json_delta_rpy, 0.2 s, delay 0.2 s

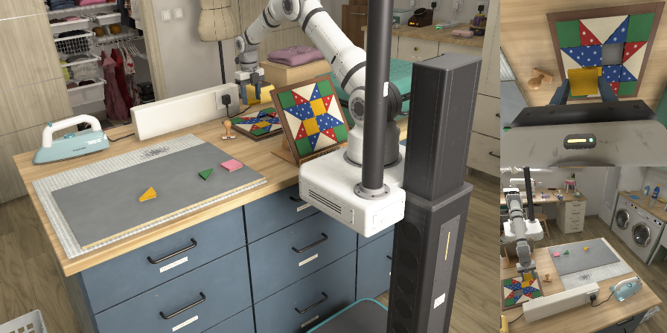R 712 -17 113, -1 1 -100, 0 -100 -1, 53. Base. Camera -754 918 683, 76 -47 -45, -55 -83 -8

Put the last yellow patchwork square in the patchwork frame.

{"arm": {"position": {"x": 8.1, "y": -23.4, "z": -11.7}, "grip": 0.45}}
